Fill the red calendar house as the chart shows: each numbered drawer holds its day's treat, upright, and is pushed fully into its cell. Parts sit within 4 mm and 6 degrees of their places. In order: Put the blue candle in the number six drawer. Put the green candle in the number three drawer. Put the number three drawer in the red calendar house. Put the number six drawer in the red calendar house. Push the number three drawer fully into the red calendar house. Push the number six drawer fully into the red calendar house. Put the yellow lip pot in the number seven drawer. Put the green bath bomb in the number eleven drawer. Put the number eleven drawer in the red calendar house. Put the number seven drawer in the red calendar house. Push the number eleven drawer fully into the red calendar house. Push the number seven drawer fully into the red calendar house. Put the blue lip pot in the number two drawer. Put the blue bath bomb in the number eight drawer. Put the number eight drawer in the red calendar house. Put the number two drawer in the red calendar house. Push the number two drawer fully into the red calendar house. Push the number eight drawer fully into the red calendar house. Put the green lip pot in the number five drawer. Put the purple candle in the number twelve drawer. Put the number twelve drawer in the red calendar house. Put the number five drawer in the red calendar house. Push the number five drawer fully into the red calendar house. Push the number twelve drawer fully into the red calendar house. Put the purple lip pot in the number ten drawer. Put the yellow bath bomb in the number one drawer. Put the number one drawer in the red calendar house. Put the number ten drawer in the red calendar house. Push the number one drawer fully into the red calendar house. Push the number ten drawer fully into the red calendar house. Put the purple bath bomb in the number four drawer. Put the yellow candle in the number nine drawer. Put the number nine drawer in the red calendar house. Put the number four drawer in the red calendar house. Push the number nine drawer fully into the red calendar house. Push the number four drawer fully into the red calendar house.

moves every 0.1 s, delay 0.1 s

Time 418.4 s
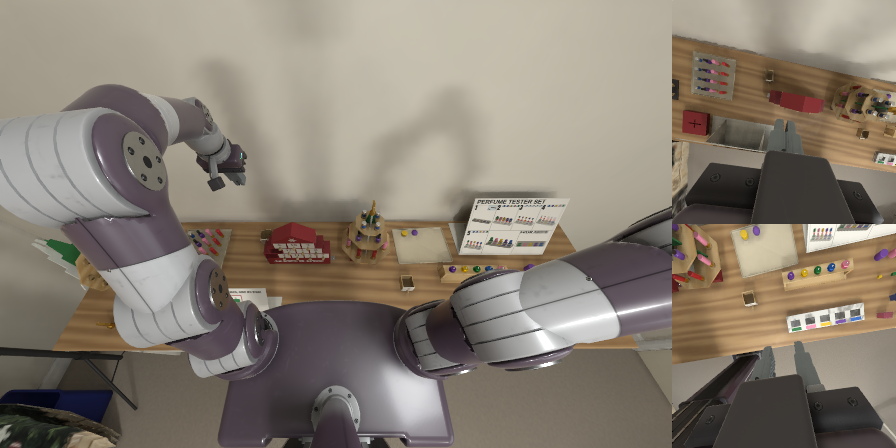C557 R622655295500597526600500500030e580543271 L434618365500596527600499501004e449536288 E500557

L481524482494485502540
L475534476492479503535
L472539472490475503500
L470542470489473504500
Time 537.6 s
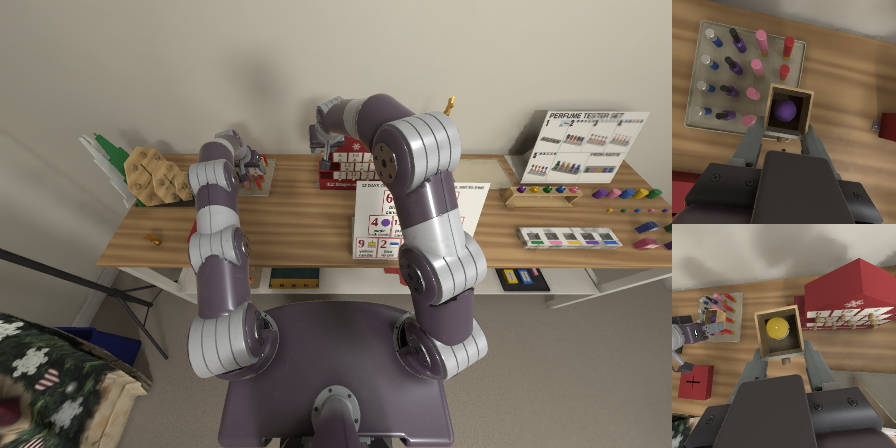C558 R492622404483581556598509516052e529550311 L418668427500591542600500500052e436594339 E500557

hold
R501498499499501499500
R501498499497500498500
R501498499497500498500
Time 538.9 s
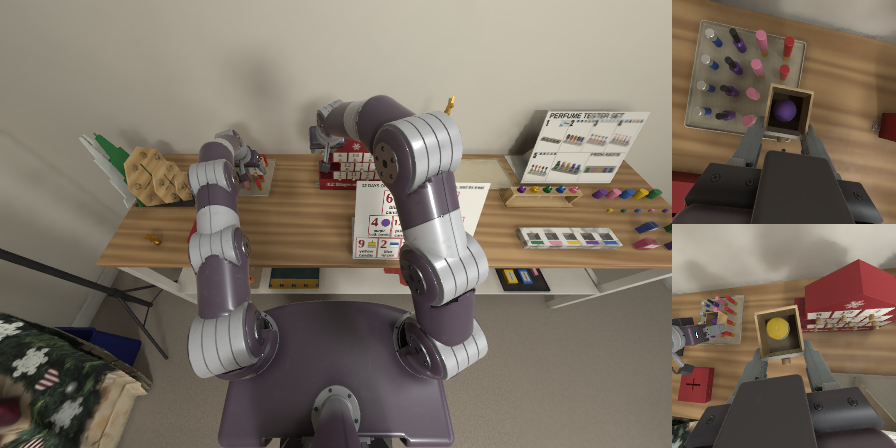C558 R492622404483579558598510516052e529550310 L418668427501591542600500500052e436594339 E500557

R501498499499499499500
R501497499496499497500
R501498499496500498500
hold
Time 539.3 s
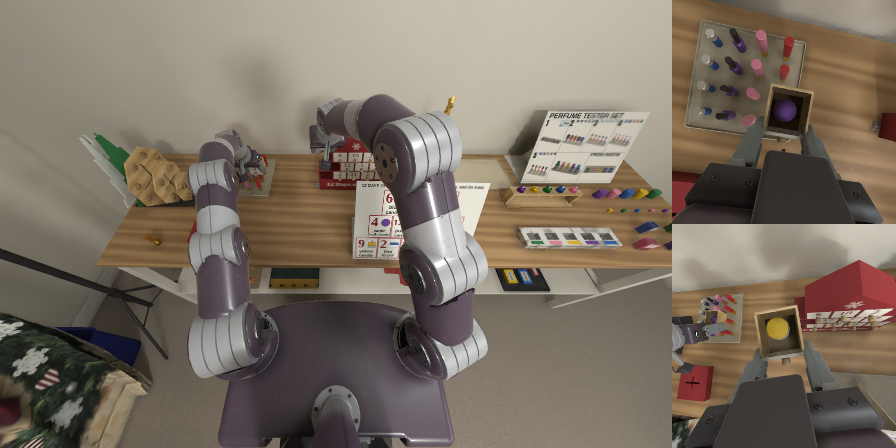C557 R492622404484581556598509516052e529550311 L418668427500591542600500500052e436594339 E500557

hold
R501499499501500500500
hold
hold
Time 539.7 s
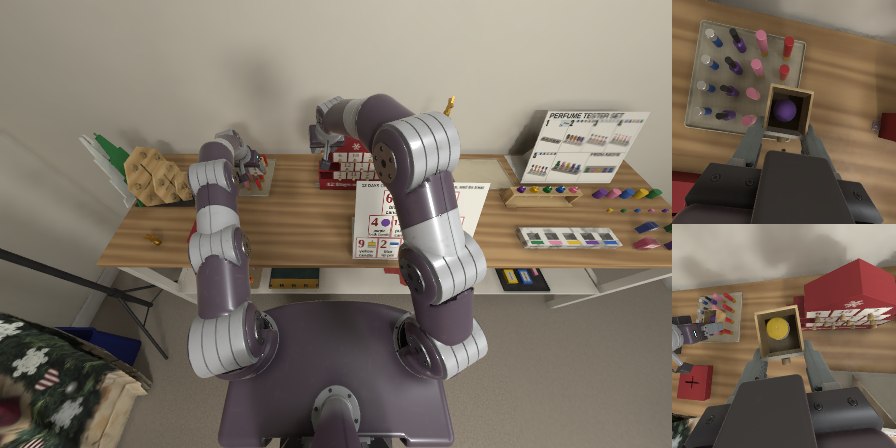C557 R492622404484581556598509516052e529551311 L418668427500591542600500500052e436593339 E500557

R501499498502500501500
R501499497503500503500
R501499497504500504500
R502500498504500503500
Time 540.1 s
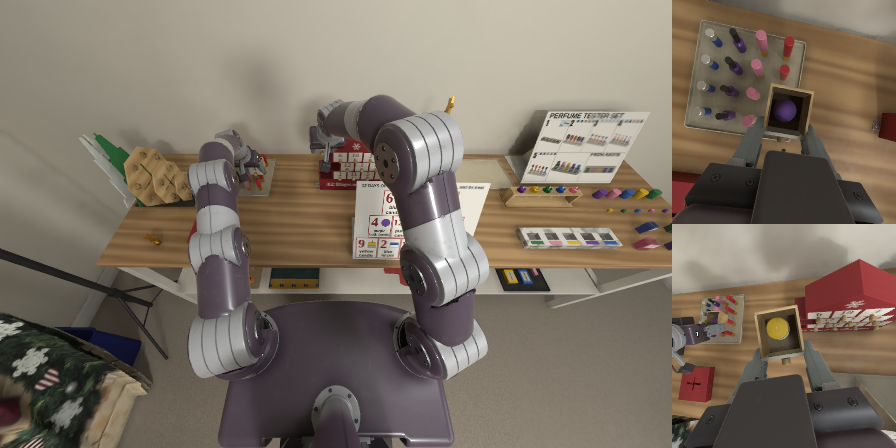C558 R492622403482579558598510516052e529550310 L418668427501591542600500500052e436594339 E500557

R502500499503500502500
R501499499
R501499499498500498500
R501498499496500497500
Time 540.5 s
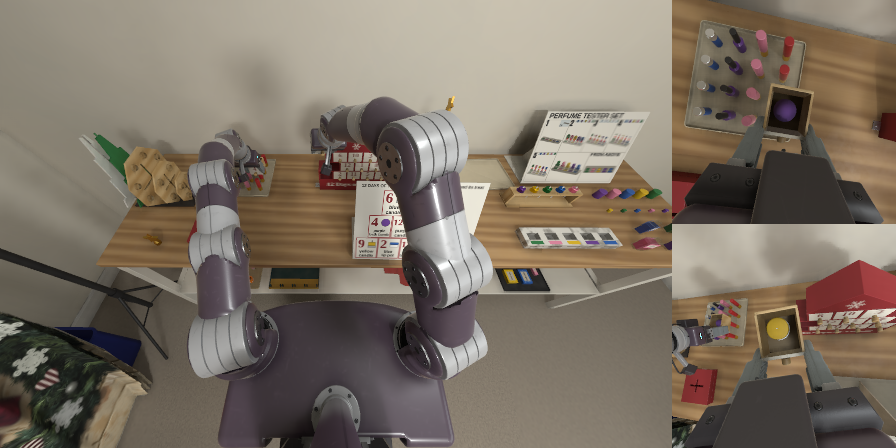C557 R492622403480577560598512517052e530549309 L418668427500591542600500500052e436594339 E500557

R500497500495500496500
R500497500495500496500
R501498499
hold
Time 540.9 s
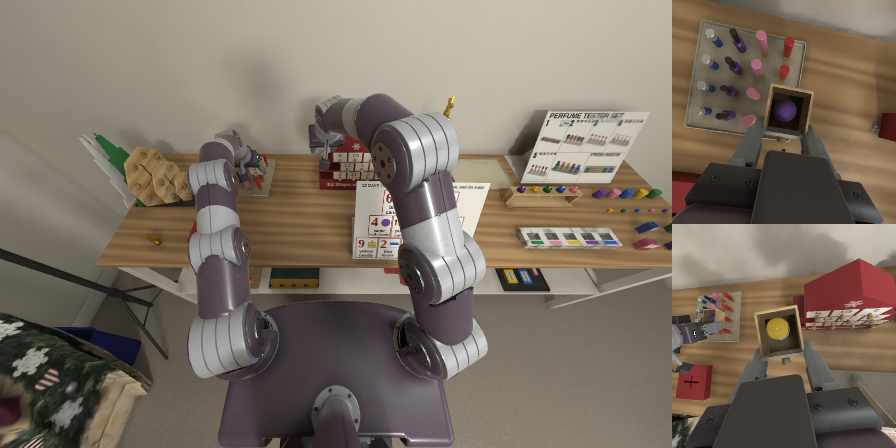C558 R492622404485582555598508516052e528551311 L418668427500591542600500500052e436594339 E500557

R501498498500500500500
hold
hold
hold
R501500499502500502500
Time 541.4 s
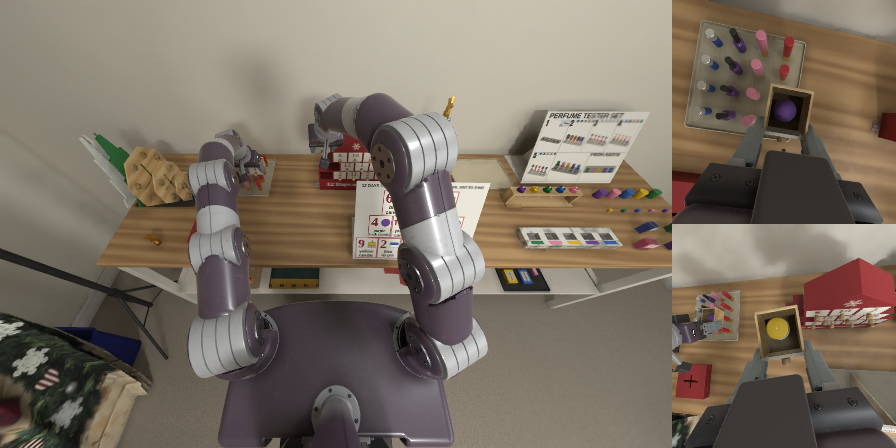C557 R492621404485583554598507516052e528551311 L418668427500591542600500500052e436593339 E500557

R502500498504500503500
R502500498505500504500
R502500498505500504500
R502501498504500503500
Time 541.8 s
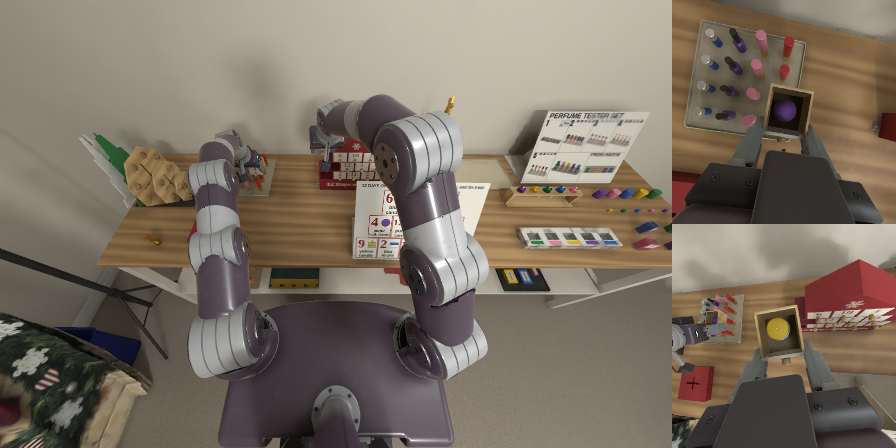C558 R492622404482580558598510516052e529550310 L418668427501591542600500500052e436594339 E500557

R502500499504500503500
R501500499
hold
R501498499499500499500
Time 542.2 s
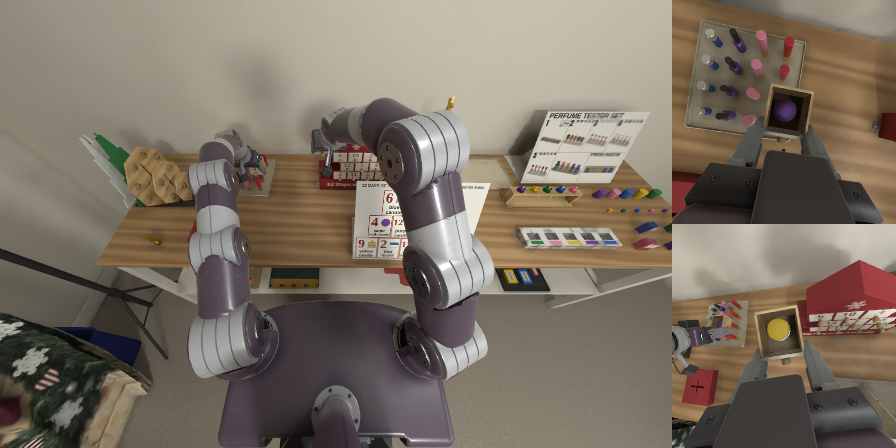C557 R493623404479576562598513517052e530549309 L418668427500591542600500500052e436594339 E500557

R501498499497500498500
R501497499496500497500
R501498499495500497500
R501497499495500497500
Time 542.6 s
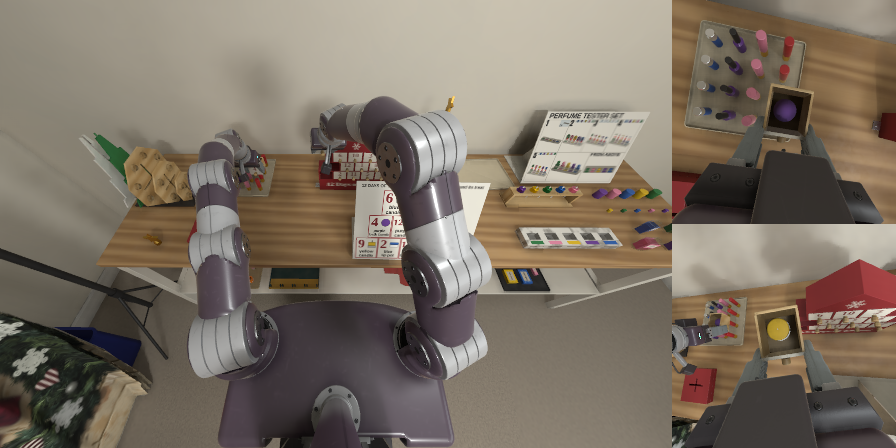C557 R493622404481579559598511516052e530550310 L418668427500591542600500500052e436594339 E500557

R501497499496500497500
R501498499498500498500
hold
hold
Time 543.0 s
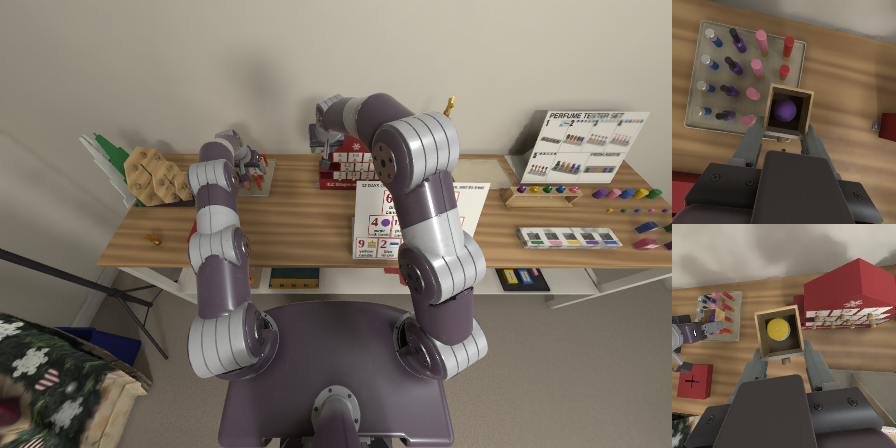C558 R492622404484583554598508516052e529551311 L418668427500591542600500500052e436593339 E500557

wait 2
R501500499502500501500
R501501499504500503500
R501501498505500504500
R501500498505500503500
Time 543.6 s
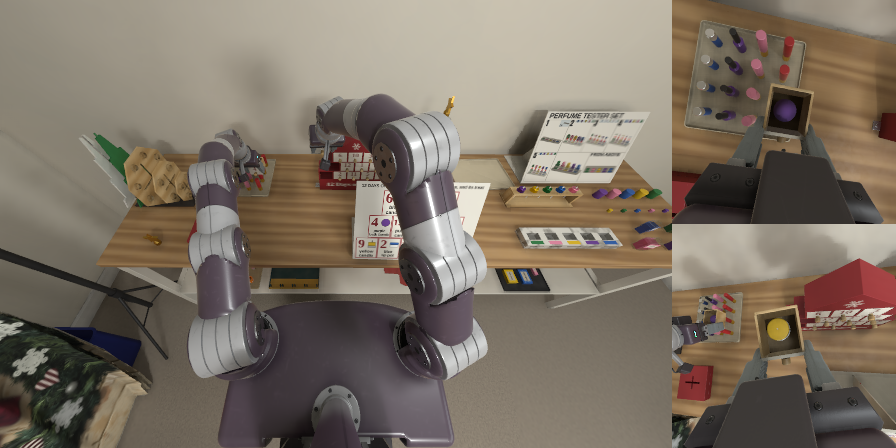C558 R492622404483581556598509516052e529550311 L418668427501591542600500500052e436594339 E500557

R502500498505500503500
R501500498504500503500
R501500498503500502500
R501499499
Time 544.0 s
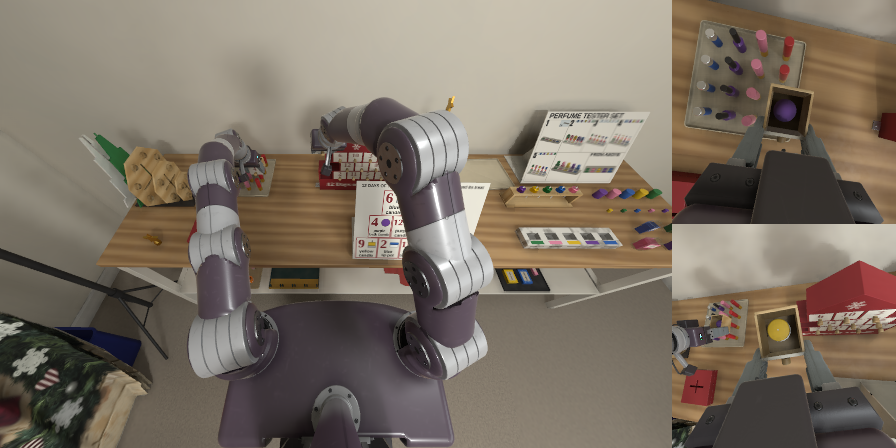C557 R492623404479576562598513517052e530549309 L418668427501591542600500500052e436594339 E500557

R501498499499500499500
R501497499496500498500
R501497499495500497500
R501498500495500496500
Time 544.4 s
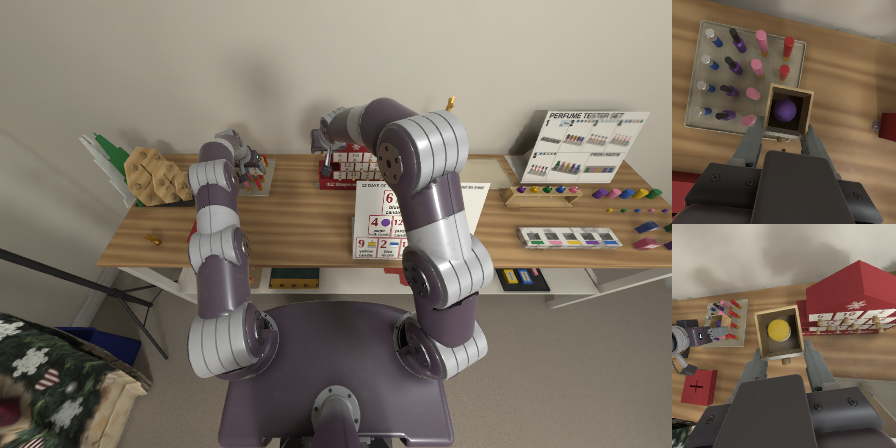C557 R492622404480577561598512517052e530549309 L418668427500591542600500500052e436594339 E500557

R500498500495500496500
R500497499496500497500
hold
R501499498499500500500
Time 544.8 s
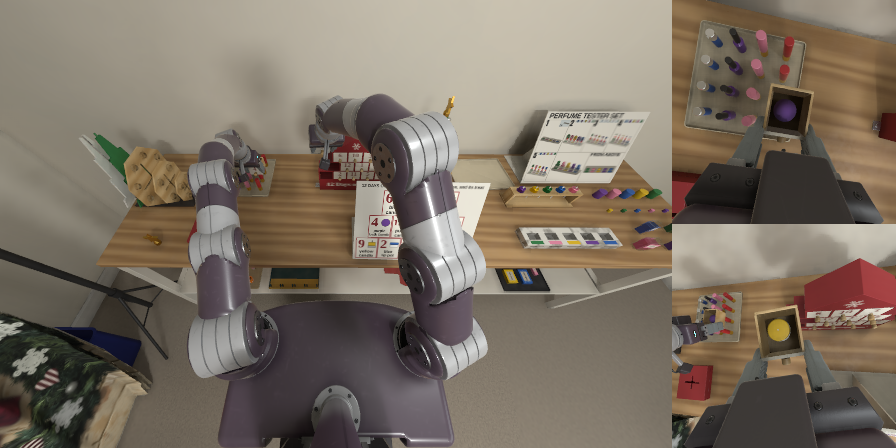C558 R492622404484582555598508516052e528551311 L418668427500591542600500500052e436594339 E500557

R502499499
R502499499500500500500
R501499499
hold
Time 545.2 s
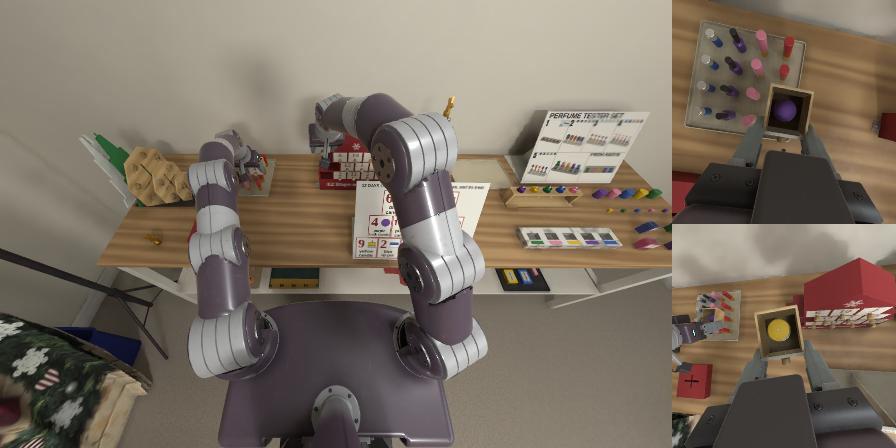C557 R492622404485583554598508516052e528551312 L418668427500591542600500500052e436593339 E500557

hold
hold
R502499498502500502500
R502500498504500503500
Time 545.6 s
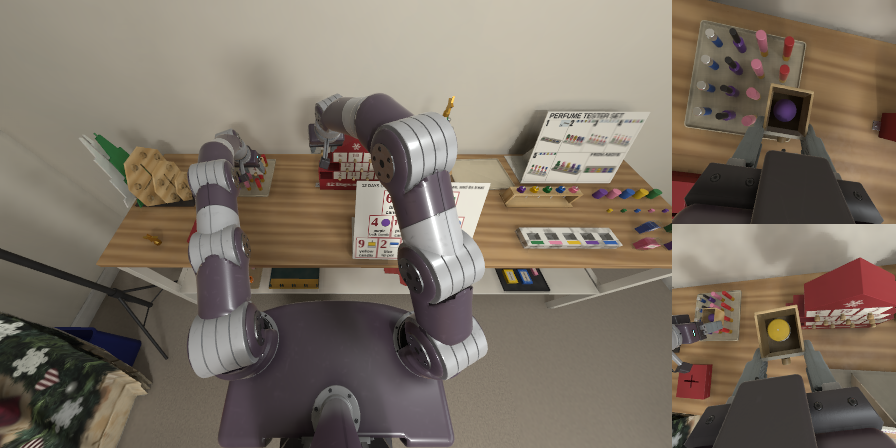C557 R492622404485583554598508516052e528551312 L418668427500591542600500500052e436594339 E500557

R502500498505500504500
R502500498506500504500
R502500498505500504500
R502500498505500504500
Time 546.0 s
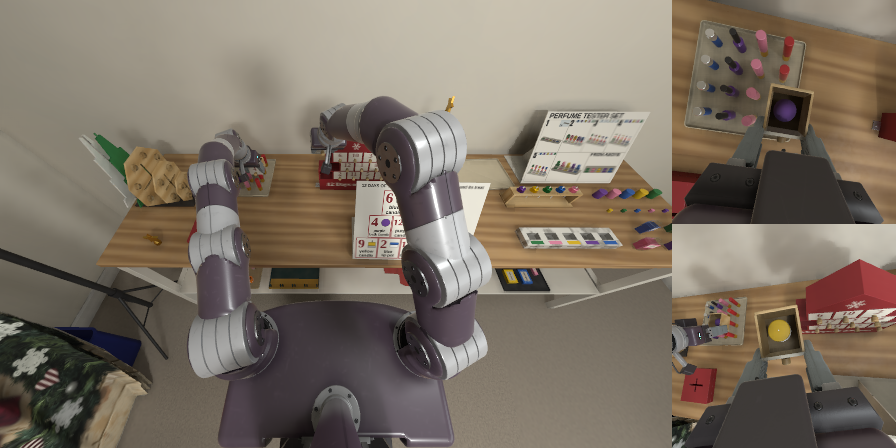C557 R493622404480577560598512517052e530550310 L418668427501591542600500500052e436594339 E500557

R501500498
hold
R501498498498500499500
R501498499496500497500
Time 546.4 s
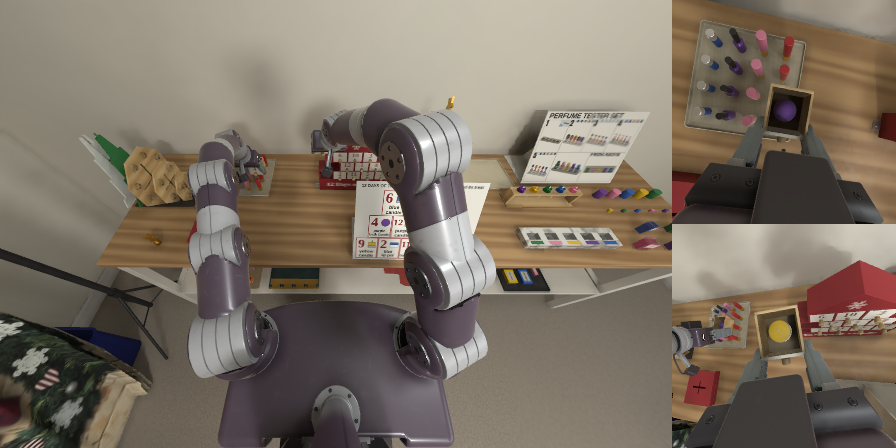C557 R493622404478575563597514517052e530549309 L418668427500591542600500500052e436594339 E500557

R501497500495500496500
R500497500495500496500
R500498499495500496500
R501497499496500497500
